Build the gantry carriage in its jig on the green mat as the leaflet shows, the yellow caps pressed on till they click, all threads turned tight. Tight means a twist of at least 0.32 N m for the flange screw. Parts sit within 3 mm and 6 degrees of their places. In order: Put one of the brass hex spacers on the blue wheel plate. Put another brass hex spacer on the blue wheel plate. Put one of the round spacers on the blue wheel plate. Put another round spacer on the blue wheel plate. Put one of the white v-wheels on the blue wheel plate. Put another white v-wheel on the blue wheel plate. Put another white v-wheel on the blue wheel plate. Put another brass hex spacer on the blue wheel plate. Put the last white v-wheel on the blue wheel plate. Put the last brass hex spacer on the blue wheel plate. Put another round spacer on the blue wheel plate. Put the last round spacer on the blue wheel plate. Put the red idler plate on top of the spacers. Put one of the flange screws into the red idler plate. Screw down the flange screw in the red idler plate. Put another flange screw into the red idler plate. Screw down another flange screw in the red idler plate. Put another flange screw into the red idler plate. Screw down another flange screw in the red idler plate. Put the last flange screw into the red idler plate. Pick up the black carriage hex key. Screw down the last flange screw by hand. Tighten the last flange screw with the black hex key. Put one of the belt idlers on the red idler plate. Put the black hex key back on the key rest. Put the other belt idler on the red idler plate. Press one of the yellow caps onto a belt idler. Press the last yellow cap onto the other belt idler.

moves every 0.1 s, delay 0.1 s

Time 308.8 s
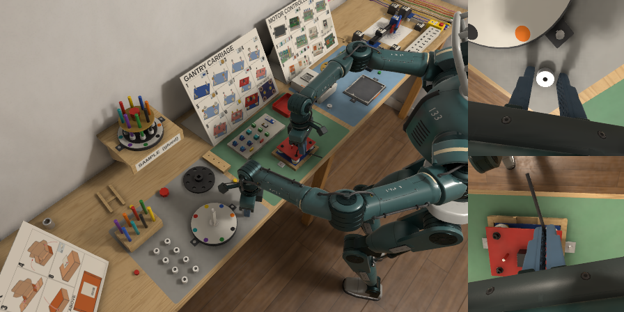C551 R562755458518598490451500413004e606692516 L512773409500600500515500599031e570698367

hold
hold
R500501501499485501500
R501500503499470501500
R501500503500479500500
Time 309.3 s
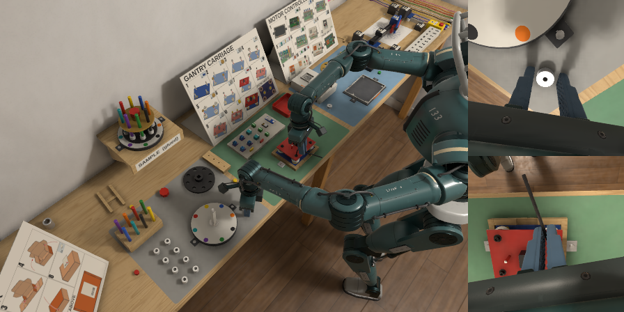C551 R562755459518598491460499408003e606692515 L512773409500600500515500599031e570698367

R500499502
R500498501
R500497500
R499497500
hold
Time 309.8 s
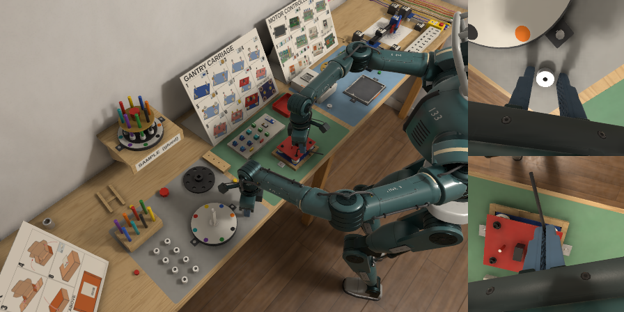C551 R562754459519598494471499404003e606692515 L512773409500600500515500599031e570698367

R500500500
hold
R500499500500499500500
R499490502500495500500
R497482505500488500500
R492485516500476500500
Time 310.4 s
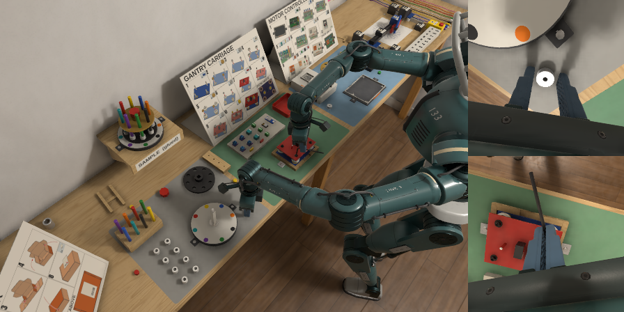C551 R562750460519598495477499403003e606690514 L512773409500600500515500599031e570698367

R486493527500466500500
R483498533500461501500
R483501532500461501500
R487507524500467501500
R492512514500475501500
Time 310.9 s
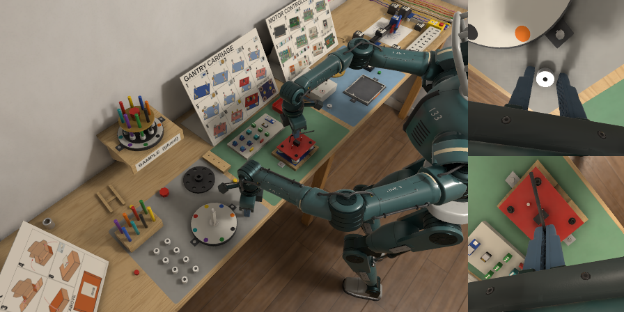C551 R554748475518598507540500409003e606689514 L512773409500600500515500599031e570698367

R496509507500486501500
hold
R500501500
hold
R499501499
R493504496
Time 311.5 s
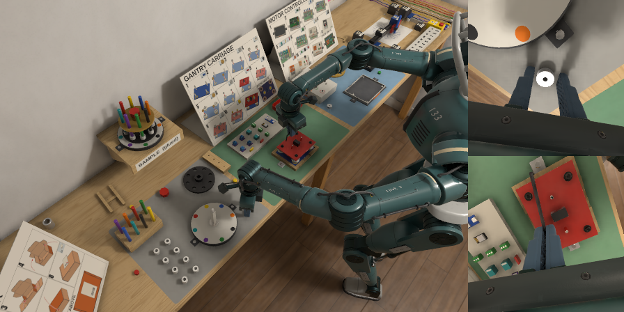C551 R553751478515598510556500417003e606690515 L512773409500600500515500599031e570698367

R489507493
R492507494
R497505498
R499505500
R500506500
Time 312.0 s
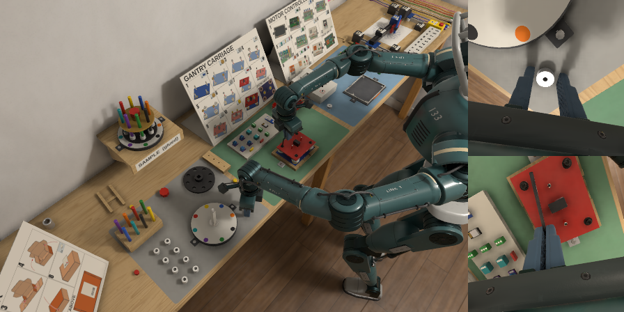C551 R550753475515598510556500417003e605692509 L512773409500600500515500599031e570698367

hold
hold
R501503496500523499500
R503502493500542499500
R502503494500531500500
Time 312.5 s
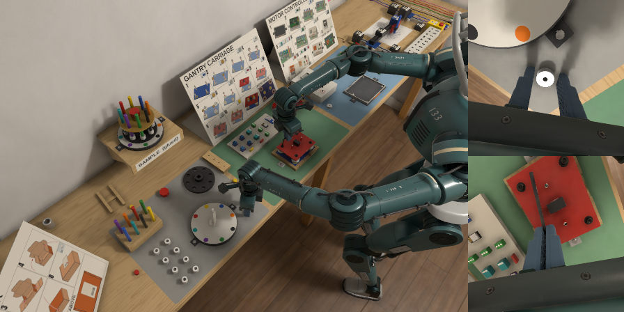C551 R550754474517598507535500406003e605693510 L512773409500600500515500599031e570698367

hold
R500503500500502499500
hold
hold
R500503495500524500500
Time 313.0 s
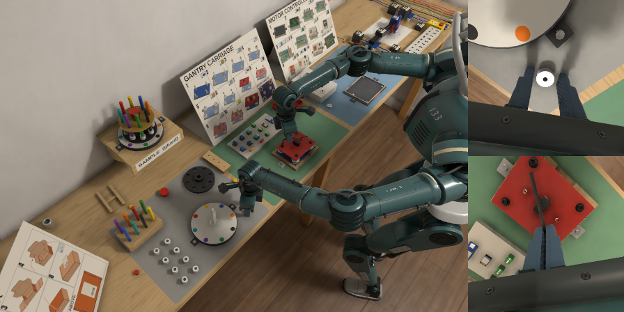C551 R551754473518598503518500402003e605693510 L512773409500600500515500599031e570698367

R500503492500543500500
R499503494500531499500
hold
hold
hold
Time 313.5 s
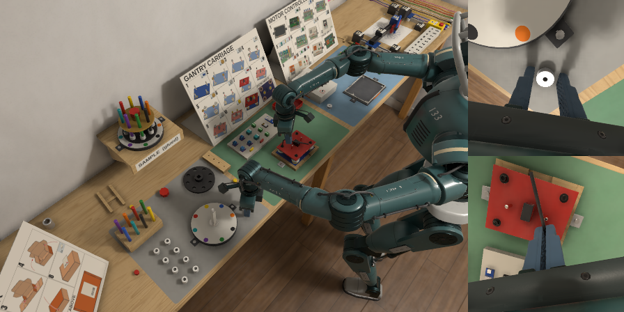C551 R551754471518598496476500403003e605693511 L512773409500600500515500599031e570698367

R501497503499491500500
R502492506499479500500
R504491510500466500500
R505495512501457500500
R504498512500457499500
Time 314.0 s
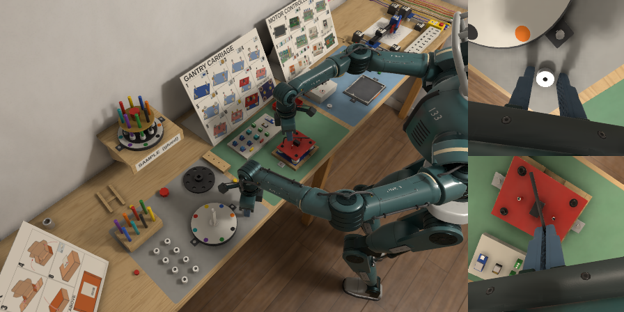C551 R552752474518598503516500401003e606691513 L512773409500600500515500599031e570698367

R503498510500464499500
R501499506500479500500
R500500502500493500500
hold
hold
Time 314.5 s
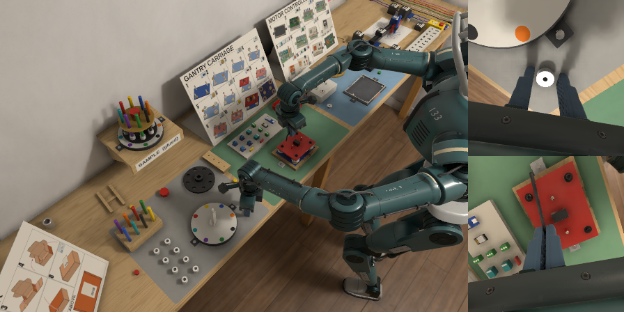C551 R553751478516598511556500417003e606690514 L512773409500600500515500599031e570698367

R493503495
R488506491
R492507494
R497506499
R499506500
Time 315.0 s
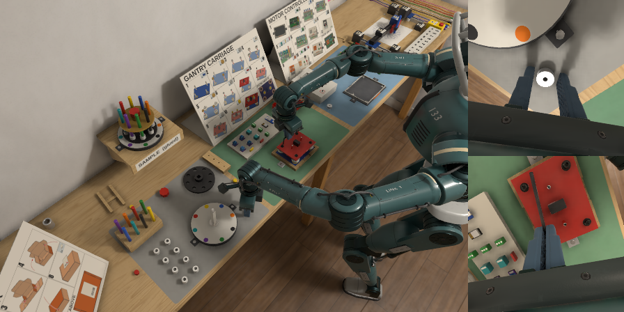C551 R550753475516598511556500417003e605692509 L512773409500600500515500599031e570698367

R499506500
R500504500
R500503500
hold
hold
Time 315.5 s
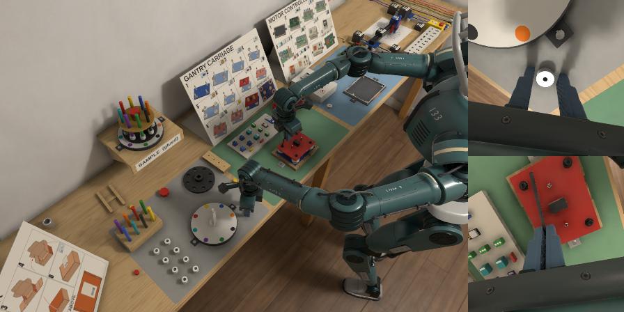C551 R550754475516598511556500417003e605692509 L512773409500600500515500599031e570698367

R501503496500523499500
R503503493500543499500
R502503495500531500500
R500503498500511500500
hold
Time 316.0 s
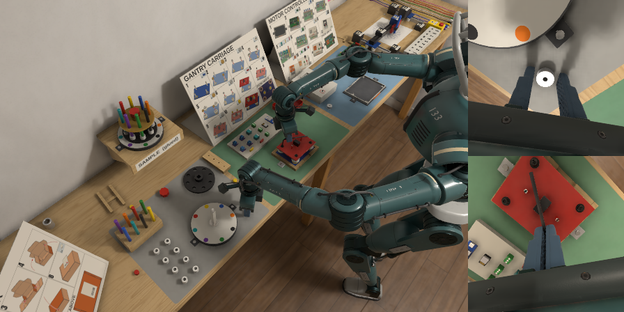C551 R551754473519598503518500402003e605693509 L512773409500600500515500599031e570698367

hold
R500503495500523499500
R500503492500543499500
R499503494500531500500
R500503498500511500500
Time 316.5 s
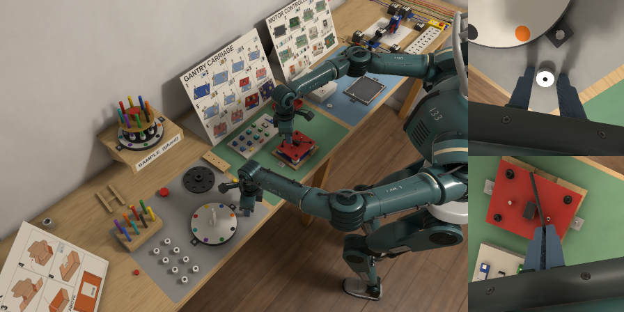C551 R551754471519598496478500402003e605694511 L512773409500600500515500599031e570698367

hold
R500502500
hold
R500501500500498499500
R501499500500495499500
R501501500
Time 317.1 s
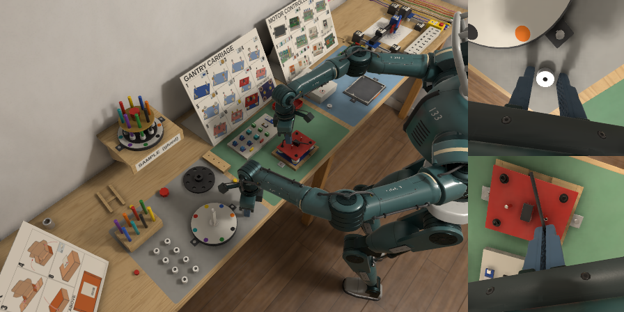C551 R551754471519598496479500402003e605694511 L512773409500600500515500599031e570698367

R500503499500502500500
R499503496500523500500
R498502493499540499500e502499510
R498501495499529499500
R499501498500511499500
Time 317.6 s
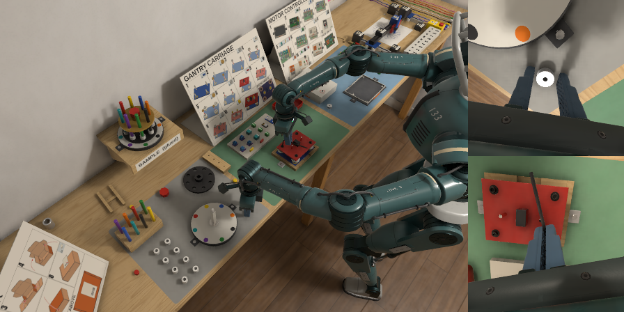C551 R550755469516598489447499415003e606693513 L512773409500600500515500599031e570698367

R500501499
R500501499500501500500
hold
R500501499500503500500
R498501497500516500500
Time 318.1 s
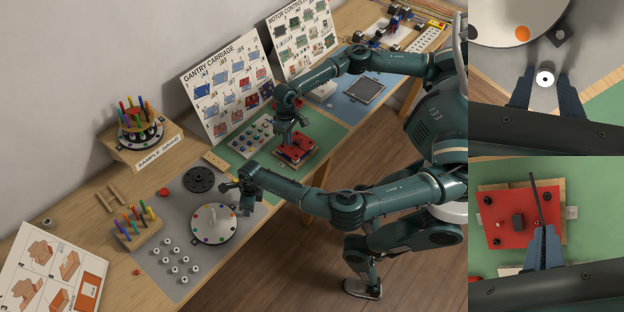C551 R550755469516598489443500418003e606693513 L512773409500600500515500599031e570698367

R497501496499527499500
R498501497499521499500
R499501498
R500501499500503500500
hold
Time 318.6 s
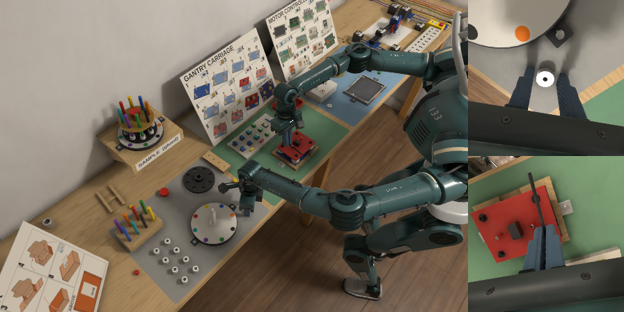C551 R549755468513598485423500436003e606693515 L512773409500600500515500599031e570698367

R500501499
R500501499500503500500
R498501498500511500500
R497501497500518499500
R498501498500514500500
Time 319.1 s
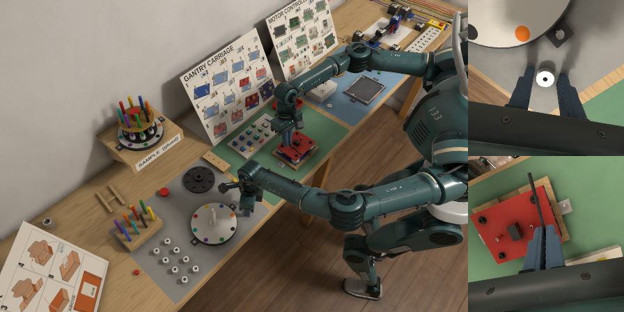C551 R549755468511598484418500443003e606693516 L512773409500600500515500599031e570698367

hold
R499501498499503500500
hold
R499501498500500500500
R501500500500487500500
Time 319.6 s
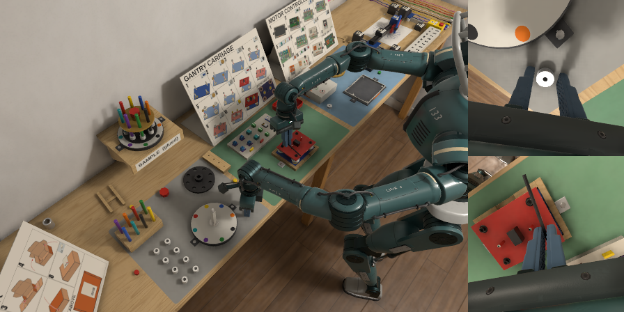C551 R549755468510598483414500449005e606693516 L512773409500600500515500599031e570698367

R503500501499476500500
R503500501500483500500
R501499501500494500500
R500497500
R500496500
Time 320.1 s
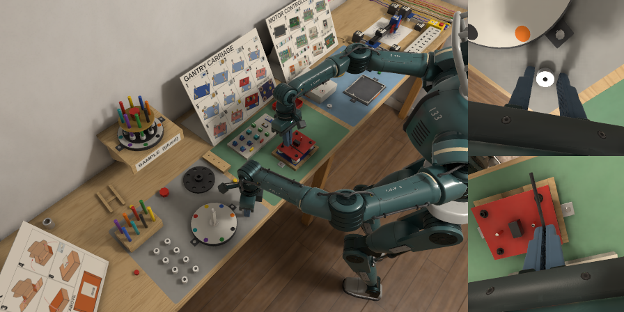C551 R549754468514598486429500430003e606693515 L512773409500600500515500599031e570698367

hold
hold
hold
R502489502500490500500
R507480505500478500500
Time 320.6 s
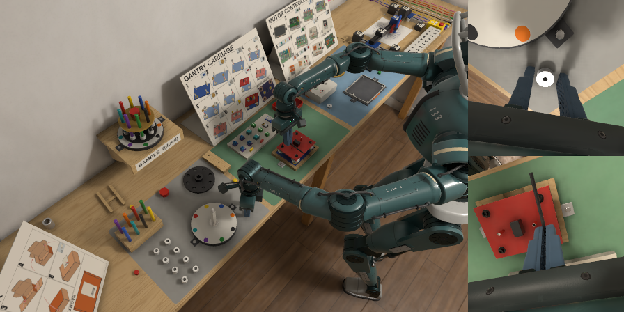C551 R550752468515598487433500426003e606692515 L512773409500600500515500599031e570698367

R517484510500465500500
R526493516500454500500
R530498520500449500500
R531500521500448500500
R530501520500449499500
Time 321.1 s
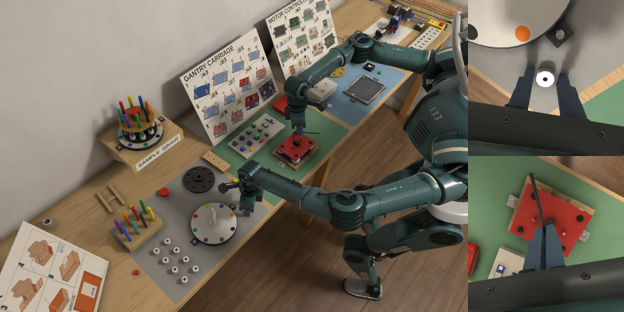C551 R564747477519598502512500401003e610688526 L512773409500600500515500599031e570698367

R528502519500450499500
R520508514500457499500
R511513508500467499500
R505510503500482499500
R501503501
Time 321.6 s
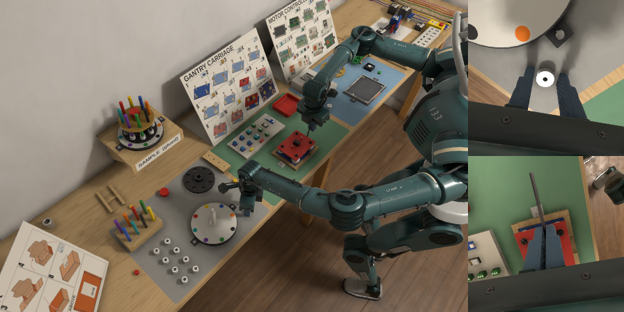C551 R573751484514598515573500431003e613688533 L512773409500600500515500599031e570698367

hold
R499500500500500500500
hold
R501501499
R506503495
R510506491
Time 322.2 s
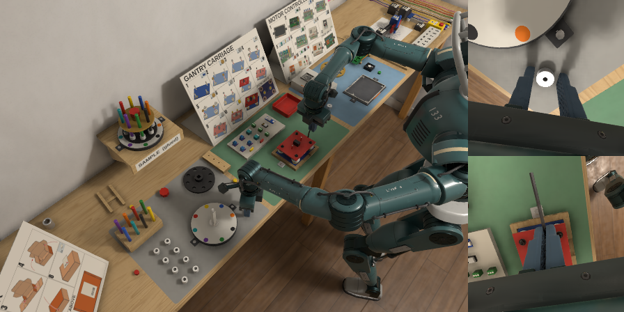C551 R574751483514598515573500432003e613689533 L512773409500600500515500599031e570698367

R507507493
R502506497
R500506499
R499506500
R499504500
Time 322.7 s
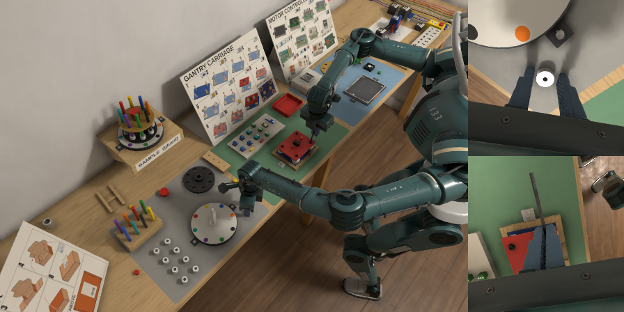C551 R576754481514598515573500432003e613690533 L512773409500600500515500599031e570698367

hold
hold
R502503496500523500500
R504503493500543500500
R503501495500531500500
R500501498500511500500
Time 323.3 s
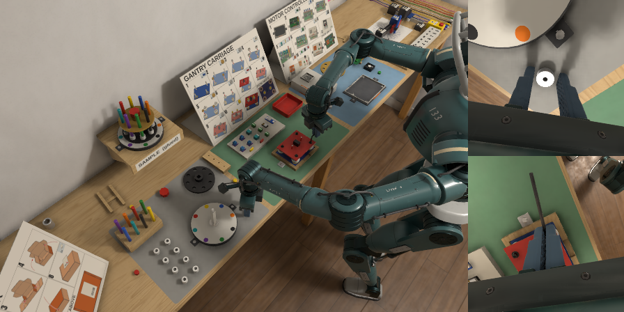C551 R577755479518598509544500410003e613691533 L512773409500600500515500599031e570698367

hold
hold
R500501498499511500500
R501501497500520500500
R500501497500515500500
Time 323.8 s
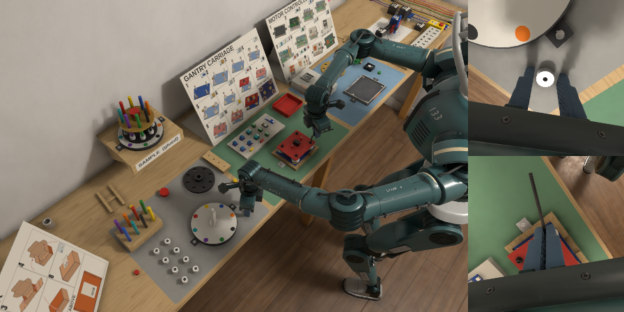C551 R578755478519598506531500405003e613692534 L512773409500600500515500599031e570698367

R500501499
hold
hold
R500501498500511500500e501498503
R500501496500520500500
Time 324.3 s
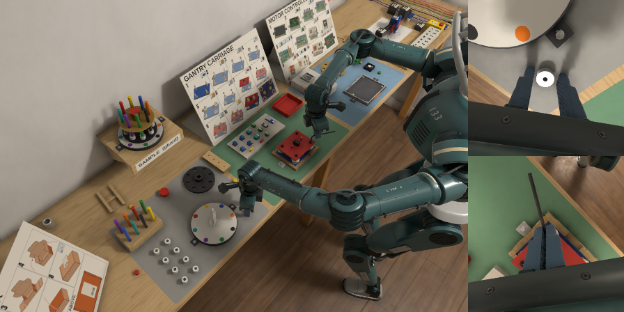C551 R578755478520598505522500402003e614692534 L512773409500600500515500599031e570698367

R500501497500515500500
hold
R500501498499503500500
hold
R500501499499500500500
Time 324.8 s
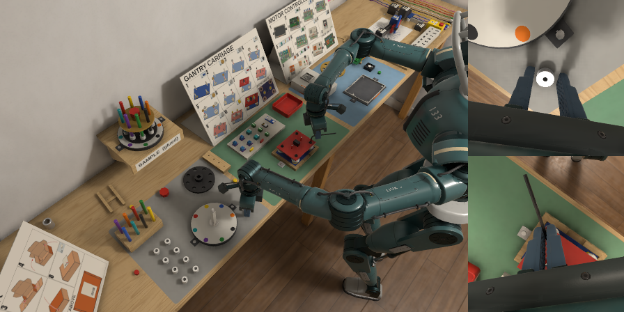C551 R578755477520598502507500400005e614691535 L512773409500600500515500599031e570698367

R499500501500488500500
R499500503500477500500
R499499503500484500500
hold
R499498501
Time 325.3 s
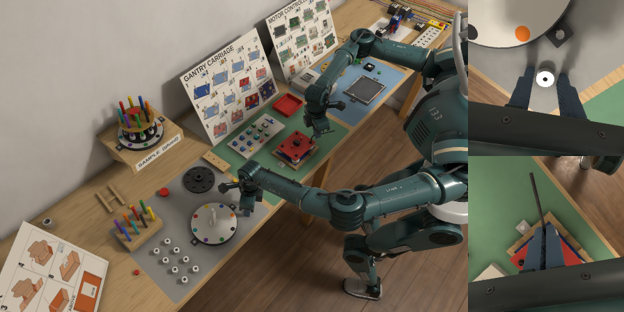C551 R578754478519598506530500405003e613691534 L512773409500600500515500599031e570698367

R499497500
R500497500
R500499500500499500500
hold
hold
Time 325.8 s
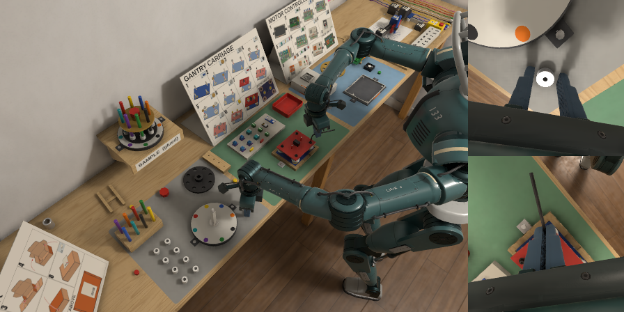C551 R578753478519598506530500405003e613691534 L512773409500600500515500599031e570698367

R496488505497496499500 L500502500500500500469
R490478512495492498500
R480484527492487496500
R471496540489482494500
R468508545487479493500
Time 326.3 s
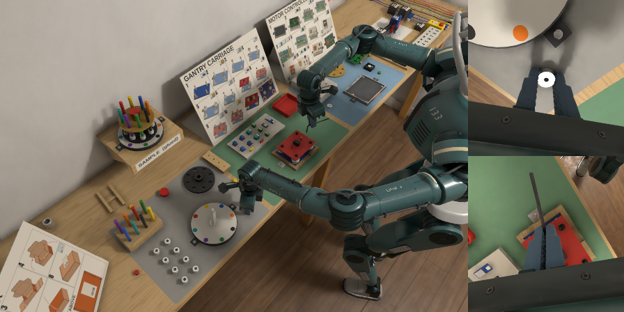C551 R569747490525597499547486413003e615690537 L512773410500600501515499599020e570698367

R470517542487478492500 L499500499
R479530530490481492500 L499491499
R489540517493485494500 L500478499499499500500
R496537507497490497500 L502466501500493500500
R499527502499496499500 L506460503500485500500
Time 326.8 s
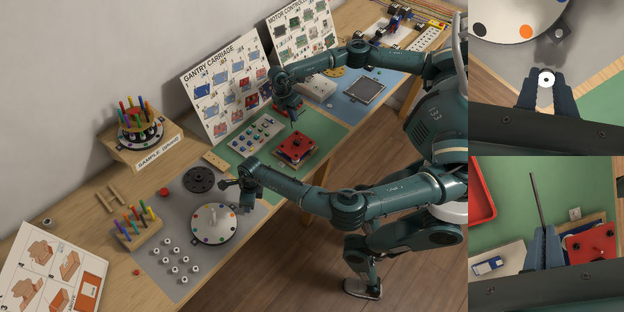C551 R560761504539592492567466434003e611699528 L512767410500600500513500599020e570696366

R500516500500499500500 L515460508500477500500e503478491
R500509499 L523463514500472501500e504478490
R498504501501500502500 L527473515500473500500e505484490
R497503502502500503500 L525483514501477500500
R496504503503500503500 L515493509500487500500
